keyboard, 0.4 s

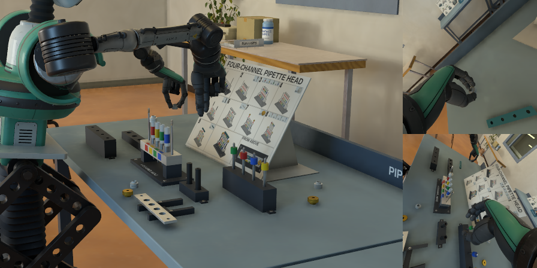R 1 330 1562, 0 100 1, 7 -1 100, 33, tips 15 23 124, 24 71 125, 6 71 125, -10 40 66, -22 39 60. L -91 461 2253, 1 100 1, -92 1 -40, 14, tips 15 -33 125, 24 -62 126, 7 -63 126, -10 -41 61, -21 -40 55. Base. Camera 548, 0 24 97, 100 0 0

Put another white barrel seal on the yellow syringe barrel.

L> a4 r24 s94 e1 x14
